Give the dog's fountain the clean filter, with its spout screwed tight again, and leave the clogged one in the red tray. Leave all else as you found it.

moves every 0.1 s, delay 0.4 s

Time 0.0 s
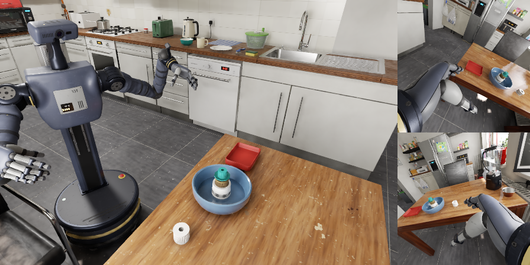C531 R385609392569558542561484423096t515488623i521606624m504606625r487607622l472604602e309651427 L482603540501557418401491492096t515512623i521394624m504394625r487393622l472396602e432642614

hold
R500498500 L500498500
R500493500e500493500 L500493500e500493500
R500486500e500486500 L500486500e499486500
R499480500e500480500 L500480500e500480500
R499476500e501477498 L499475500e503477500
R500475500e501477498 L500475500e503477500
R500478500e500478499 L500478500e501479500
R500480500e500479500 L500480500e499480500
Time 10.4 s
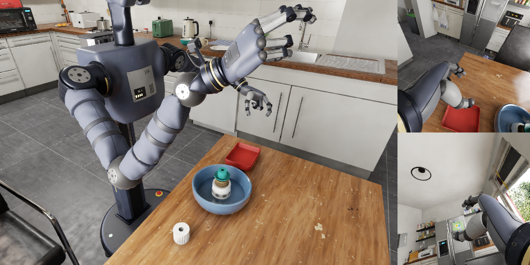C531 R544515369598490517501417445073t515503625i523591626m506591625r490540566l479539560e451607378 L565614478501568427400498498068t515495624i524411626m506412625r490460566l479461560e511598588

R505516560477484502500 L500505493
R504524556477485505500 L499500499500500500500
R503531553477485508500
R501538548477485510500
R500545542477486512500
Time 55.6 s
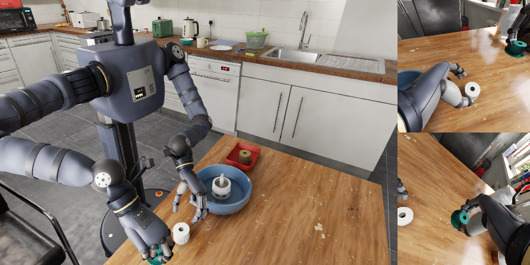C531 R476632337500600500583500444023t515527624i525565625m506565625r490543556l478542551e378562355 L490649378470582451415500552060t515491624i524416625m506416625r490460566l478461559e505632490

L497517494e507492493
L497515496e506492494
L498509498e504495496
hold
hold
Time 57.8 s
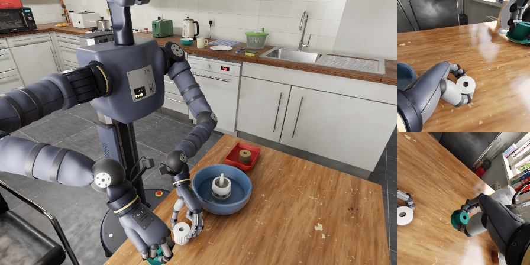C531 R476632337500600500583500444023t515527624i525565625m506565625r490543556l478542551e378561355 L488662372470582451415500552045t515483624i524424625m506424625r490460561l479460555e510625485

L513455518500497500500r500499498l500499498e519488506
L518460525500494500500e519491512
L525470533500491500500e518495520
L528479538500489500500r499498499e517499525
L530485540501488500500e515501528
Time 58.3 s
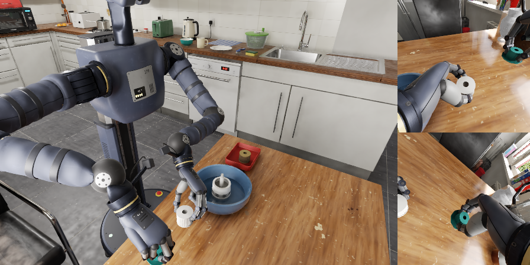C531 R476632337500600500583500444023t515527624i525565625m506565625r490543556l478542551e378561355 L491643377471582450414500551044t515483624i524424625m506424625r490460558l479459553e518620485

L531488540501488501500e509506530
L531491541500488500500
L530495541500489500500
L529501539500492500500
L526508534500495500500e509499539
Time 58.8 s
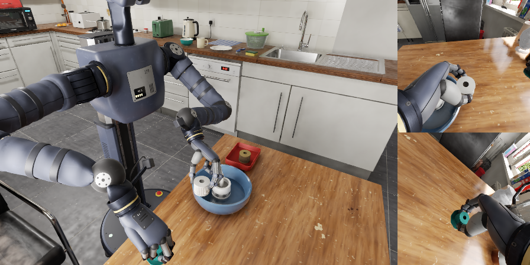C531 R476632337500600500583500444023t515527624i525565625m506565625r490543556l478542551e378562355 L505630395480582446406500535044t515483624i524424625m506424625r490458556l478459551e527618496

L520511526
L513510518
L507506509
L502502503
hold
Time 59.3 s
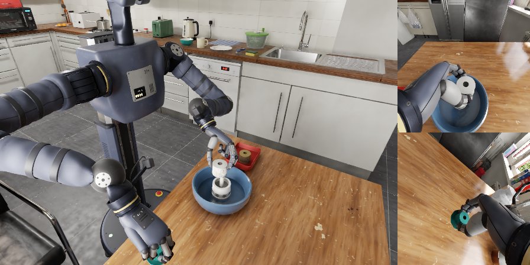C531 R476632337500600500583500444023t515527624i525565625m506565625r490543556l478542551e378561355 L520630415488581443402500521044t515483624i524424625m506424625r490457556l478459551e531620515

L500500500
L500501500
L500507500
L500513501
L500516501
L500515501t501474494i498514498m500514497
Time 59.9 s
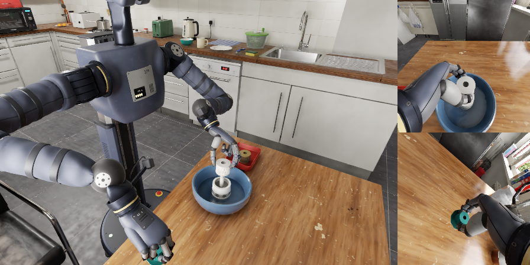C531 R476632337500600500583500444023t515527624i525565625m506565625r490543556l478542551e378561355 L523632418488581443402500521044t515483624i524424625m506424625r490457556l478459551e532619522

L500515501
L500514500e498502503
L500514500
L500514500
L500514501
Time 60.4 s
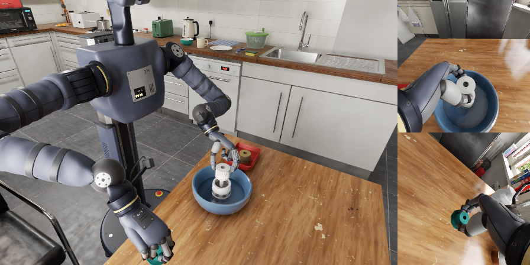C531 R476632337500600500583500444023t515527624i525565625m506565625r490543556l478542551e378561355 L523638418488582443402500521044t515483624i524424625m506424625r490457556l478459551e530622524

L500512501
L500510500
L500509500
L500506500
hold
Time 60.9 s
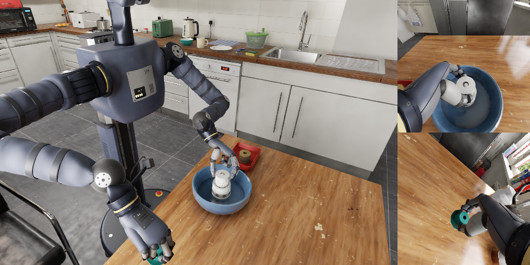C531 R476632337500600500583500444023t515527624i525565625m506565625r490543556l478542551e378561355 L523646418488582443402500521044t515483624i524424625m506424626r490457556l478459551e528623527

hold
L500500500500500500500
hold
hold
hold
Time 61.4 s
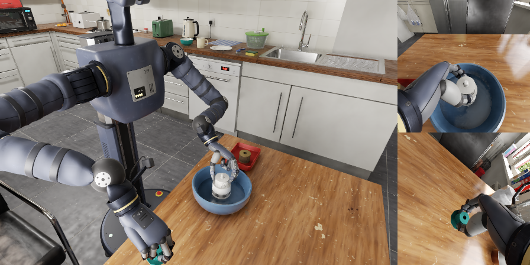C531 R476632337500600500583500444023t515527624i525565625m506565625r490543556l478542551e378561355 L523649418488581443402500521044t515484624i524424625m506424625r490457556l478459551e527625527

Lt502477496i498512498m500511497
Lt501490499i499505499m500505499
Lt500501500i500499500m500499500
Lt500501500i500498500m500498500
Lt500502500i500497500m500497500
Lt500503500i500496500m500496500
Lt500506500i500494500m500492500r500500503l500500502
Lt500504500m500492500r500501504l500501503
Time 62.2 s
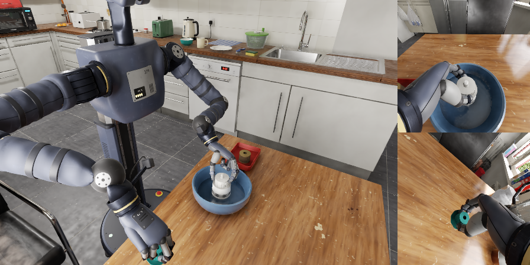C531 R476632337500600500583500444023t515527624i525565625m506565625r490543556l478542551e378561355 L523649418488581443402501521047t515485625i524424625m506424626r490457556l478459551e527625527

Lt500501500r500502507l501502506
Rt504521494 Lm500499500
L500499500m500502500r500500503l500500503
L501489505501500500500r500500502l500500502
L503475511r500500502l500500502
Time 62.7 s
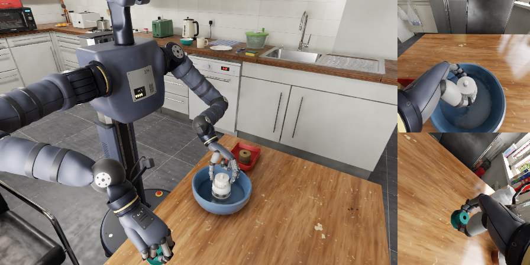C531 R476632337500600500583500444023t515527624i525565625m506565625r490543556l478542551e378561355 L523649418488581443402500521060t515491625i524417626m506416625r490458558l478459553e527625527

L509467520499499501500
L517466528498498501500r500500502e514481526
L526472534497498500500e514477538
R501499502t501521494m500492497 L533481538496497500500e509475548
R507498513500496500500 L537488539496496501500e503474553
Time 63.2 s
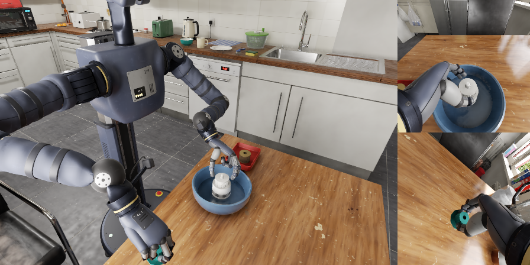C531 R476632337500600500583500444023t517527624i525565626m506564625r490543556l478542551e378561355 L523644420488582444402500521059t515490625i524416626m506416625r490459565l478460558e529623528

R516497527500491500500 L538490539496496501500e499470553
R523497539500488500500 L538491539495496501500e496467552
R526496545500486500500 L538491539495496501500
R527495548500485500500 L536491537495497500500
R528495548500485500500 L534491535496497500500
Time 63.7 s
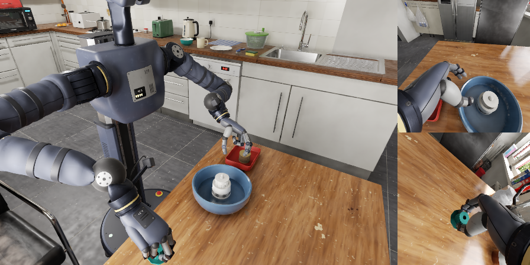C531 R477632339500600500584500446023t516527624i525565625m506565625r490543556l478542551e378561354 L538631438491578438401500515059t515490625i524416626m506416625r490459566l478460559e534611549

R528495547500485500500 L528493529497497500500
R528495547501484500500e537491497 L522495522497497501500
R527496548501484500500e539490499 L513497512
R527496548500485500500e541492501 L505498505
R528495548500485499500e542495503
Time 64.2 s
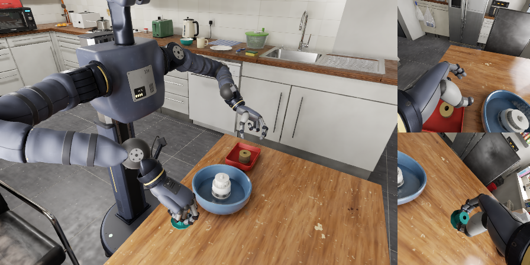C531 R490630362500600500595500469023t516527624i525565625m507565625r490543556l478542551e392559351 L557626458494573432400500509059t515490625i524416626m506416625r490459566l478460559e530593574

R528495547500485499500e544494506
R528499547501486500500
R527504547501486500500 L500501500
R525511543500488500500
R522517538500491499500
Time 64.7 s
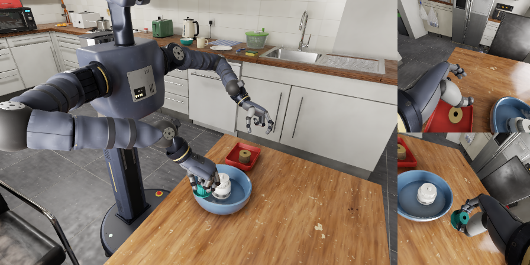C531 R505627388500600500600500497023t516527624i525565625m507565625r490543556l478542551e413555351 L564625464495571430400499506059t515490625i524416626m506416625r490459566l478460559e528586579

R517519530500494499500
R512516521500495500500
R506509511
R502503504
hold
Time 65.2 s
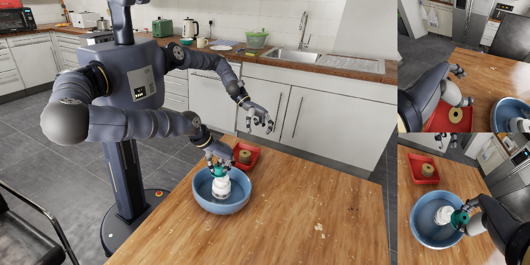C531 R519631411500600500598500520023t516527624i525565625m507565625r490543556l478542551e437556357 L564625464495571430400499506059t515490625i524416626m506416625r490459566l478460559e528586579

hold
R500503499
R500506499
R500507500
R500506500
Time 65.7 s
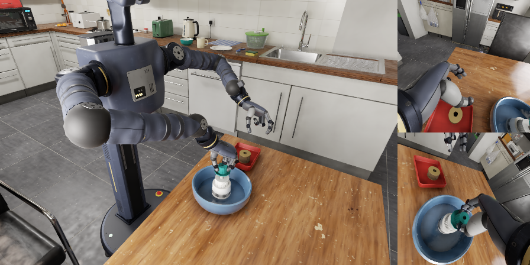C531 R523636417500600500597501525023t516527624i525565625m507565625r490543556l478542551e443560360 L564625464495571430400500506059t515490625i524416626m506416625r490459566l478460559e528586579

R500506500
R499506500
hold
hold
hold
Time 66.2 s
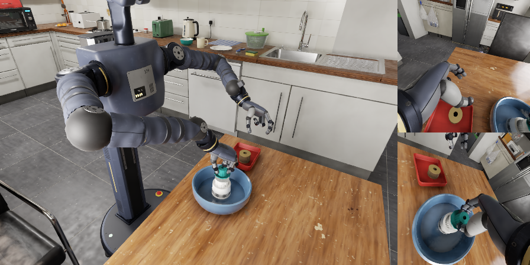C531 R523639417500600500597500525023t516527624i525565625m507565625r490543556l478542551e444561360 L564625464495571430400500506059t515490625i524416626m506416625r490459566l478460559e528586579

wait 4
R499501499500508500500
R499501499500517500500
R499500500500526500500e506510504
R499500500500535500500
R500500500500544500500
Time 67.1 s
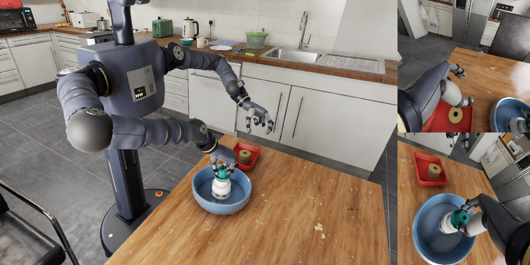C531 R523640417500600500597500524023t515527624i525565625m507565625r490543556l478542551e444563360 L564625464495571430400500506059t515490625i524416626m506416625r490459566l478460559e528586579

R500500499500550500500
R500500499499553500500
R500500499499554500500
R500500499499553500500
R500500499500553501500e533502535
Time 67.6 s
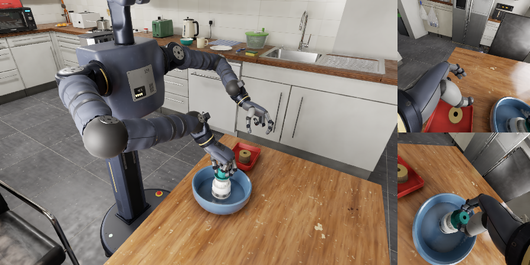C531 R522640417500600501593500463023t515527624i525565625m507565625r490543556l478542551e449569363 L564625464495571430400500506059t515490625i524416626m506416625r490459566l478460559e528586579

R500500499500554501500e532482534
R499500499499554501500e529473534
R500499499499553500500t504522493e521484529
R500499499500553500500e513513522
R500499499500553500500
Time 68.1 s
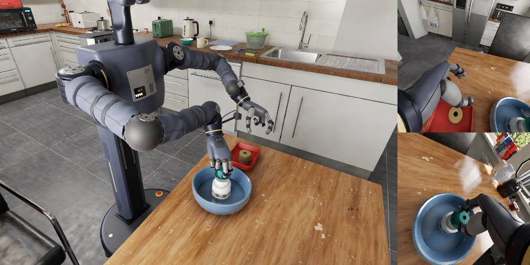C531 R522640417500600501521501402023t515527624i525565625m507565625r490543556l478542551e466576379 L564625464495571430400500506059t515490625i524416626m506416625r490459566l478460559e528586579

R499500499500553500500e505513513
R499500499500553500500e505505510
R500499499500553500500
R500499499500553499500
R499499499500553499500e494506489
